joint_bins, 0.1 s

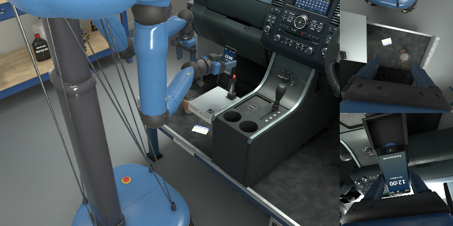R joints -25 -13 108 -57 -30 58, 548 -99 221, 98 0 -20, 0 100 0, 66. L joints -8 16 90 0 -107 8, 527 151 131, 0 0 -100, 0 100 0, 88. Torso joints 652. Base. Camera -523 -1055 1051, 48 62 -61, 77 -64 -5

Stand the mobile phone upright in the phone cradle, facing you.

128 128 127 126 129 131 153 128 128 128 128 128 128 238 128 128 128 128
